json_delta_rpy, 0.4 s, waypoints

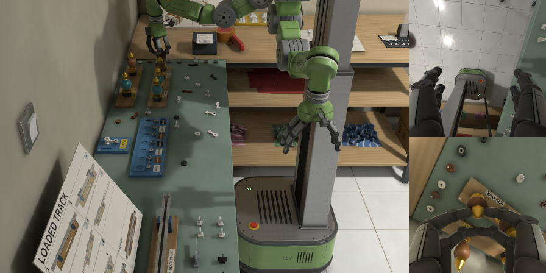R 562 -308 95, -1 1 -100, -60 80 1, 18, tips 18 -16 131, 18 18 131, -18 5 129, -18 -5 129. L 54 565 210, 0 0 -100, 100 7 0, 126, tips 18 74 147, 18 -74 147, -18 -74 147, -18 74 147. Base. Camera 348 1728 1016, 0 -83 -56, -100 0 -1

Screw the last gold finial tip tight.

{"right": {"position": {"x": 4.1, "y": -13.0, "z": -0.5}, "rotation": {"roll": -0.2, "pitch": 0.1, "yaw": -46.6}, "grip": 0.02, "thumb": {"thumb_x": 0.5, "thumb_y": 19.2, "thumb_z": -13.0}, "index": {"index_x": 0.0, "index_y": -29.5, "index_z": -21.1}, "middle": {"middle_x": 0.0, "middle_y": -25.1, "middle_z": -20.6}, "ring": {"ring_x": 0.0, "ring_y": 25.3, "ring_z": -20.8}}, "left": {"position": {"x": 0.4, "y": -0.2, "z": 0.1}, "rotation": {"roll": 0.0, "pitch": 0.1, "yaw": 0.0}}, "base": {"forward": 0.0, "left": 0.1, "turn_left": 0.0}}
